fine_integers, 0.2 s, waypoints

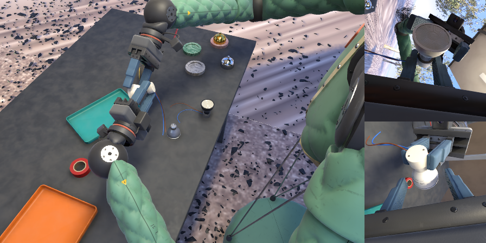R 592 182 287, -12 81 -57, -5 57 82, 70. L 551 178 291, 16 -98 14, 26 18 95, 27. Camera 195 592 816, 33 -55 -77, -85 -52 0
59179,18217,28655,1529,-27013,-14155,6952,55086,17761,29136,13939,3211,-1059,2730

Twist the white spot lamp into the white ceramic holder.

61260,16463,29901,1514,-27010,-14157,6952,55260,17777,29100,14003,3262,-1090,6
